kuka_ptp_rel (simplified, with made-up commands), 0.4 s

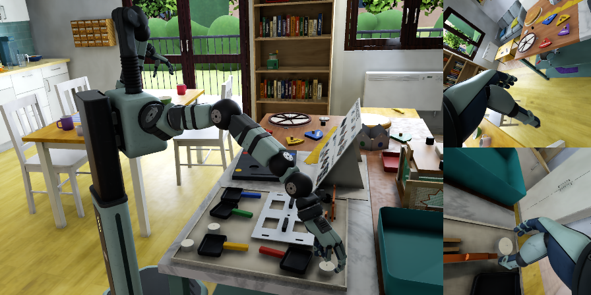R joints 137 63 -50 55 5 -19 15, 234 -835 899, 0 0 -100, 2 -100 0, 60, tips 13 3 105, 20 75 105, 5 76 105, -8 34 55. L joints 160 -7 -86 110 -78 -31 -15, 345 422 1201, 0 0 -100, -100 0 0, 81, tips 13 10 103, 18 -89 104, 3 -89 105, -11 -90 102. Torso joints 719. Base. Camera -368 -1379 1518, 46 81 -36, 86 -51 -5

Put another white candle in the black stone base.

R: PTP_REL {A1 -2.56, A2 1.02, A3 2.55, A4 -0.29, A5 0.28, A6 1.25, A7 0.11}
R: GRIP(45.5)
R: SET_thumb({thumb_x 0.1, thumb_y 3.5, thumb_z 0.0})
R: SET_index({index_x 0.0, index_y -5.7, index_z 0.0})
R: SET_middle({middle_x 0.0, middle_y -5.6, middle_z 0.0})
L: PTP_REL {A1 0.03, A2 0.05, A3 -0.04, A4 0.02, A5 -0.01, A6 -0.02, A7 -0.06}
